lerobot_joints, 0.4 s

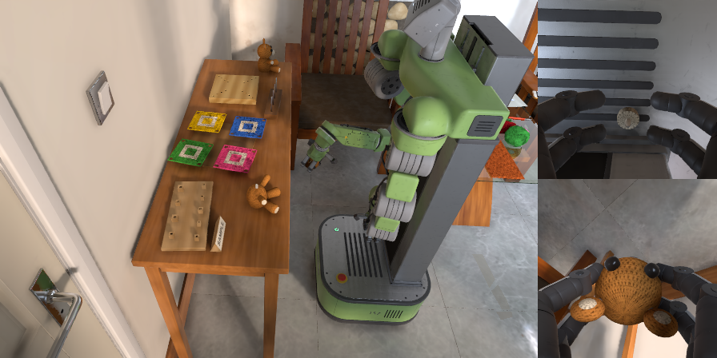R joints -12 -54 43 118 111 127 87, 282 -257 552, 14 -38 -92, 60 77 -22, 44, tips 20 -29 145, 18 31 145, -18 32 145, -18 -30 145. L joints -104 -10 16 63 158 82 -10, 1 -87 276, -3 1 -100, 0 -100 -1, 38, tips 18 27 130, 18 -27 131, -18 -27 131, -18 27 131. Torso joints 414. Base. Camera 430 984 1643, 2 -72 -70, -100 -5 2
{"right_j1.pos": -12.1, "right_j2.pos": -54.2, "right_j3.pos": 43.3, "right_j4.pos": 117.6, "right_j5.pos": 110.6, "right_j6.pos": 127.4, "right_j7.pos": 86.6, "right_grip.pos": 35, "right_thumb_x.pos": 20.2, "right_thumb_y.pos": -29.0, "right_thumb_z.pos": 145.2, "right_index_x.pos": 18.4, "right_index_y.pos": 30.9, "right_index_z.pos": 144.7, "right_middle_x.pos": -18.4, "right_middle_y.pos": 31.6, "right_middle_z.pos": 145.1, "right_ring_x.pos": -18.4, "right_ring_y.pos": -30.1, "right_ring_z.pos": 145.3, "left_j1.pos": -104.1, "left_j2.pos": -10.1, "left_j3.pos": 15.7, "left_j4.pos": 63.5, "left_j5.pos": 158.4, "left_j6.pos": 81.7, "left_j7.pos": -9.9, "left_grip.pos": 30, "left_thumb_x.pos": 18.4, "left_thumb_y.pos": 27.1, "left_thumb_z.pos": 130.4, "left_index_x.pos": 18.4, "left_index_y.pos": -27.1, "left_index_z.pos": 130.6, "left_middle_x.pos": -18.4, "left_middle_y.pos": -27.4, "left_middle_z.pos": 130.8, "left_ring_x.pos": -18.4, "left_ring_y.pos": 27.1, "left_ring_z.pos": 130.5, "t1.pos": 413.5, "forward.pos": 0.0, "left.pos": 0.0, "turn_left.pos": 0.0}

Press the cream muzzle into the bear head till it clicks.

{"right_j1.pos": -12.2, "right_j2.pos": -54.2, "right_j3.pos": 43.3, "right_j4.pos": 117.6, "right_j5.pos": 110.6, "right_j6.pos": 127.4, "right_j7.pos": 86.6, "right_grip.pos": 23, "right_thumb_x.pos": 18.1, "right_thumb_y.pos": 13.0, "right_thumb_z.pos": 124.1, "right_index_x.pos": 18.4, "right_index_y.pos": -28.1, "right_index_z.pos": 107.7, "right_middle_x.pos": -18.4, "right_middle_y.pos": -28.4, "right_middle_z.pos": 101.1, "right_ring_x.pos": -18.4, "right_ring_y.pos": 28.8, "right_ring_z.pos": 101.3, "left_j1.pos": -104.1, "left_j2.pos": -9.6, "left_j3.pos": 15.1, "left_j4.pos": 62.8, "left_j5.pos": 158.8, "left_j6.pos": 80.6, "left_j7.pos": -9.5, "left_grip.pos": 30, "left_thumb_x.pos": 18.4, "left_thumb_y.pos": 26.5, "left_thumb_z.pos": 130.4, "left_index_x.pos": 18.4, "left_index_y.pos": -27.2, "left_index_z.pos": 130.5, "left_middle_x.pos": -18.4, "left_middle_y.pos": -27.5, "left_middle_z.pos": 130.7, "left_ring_x.pos": -18.4, "left_ring_y.pos": 27.2, "left_ring_z.pos": 130.4, "t1.pos": 413.5, "forward.pos": 0.1, "left.pos": 0.0, "turn_left.pos": 0.0}
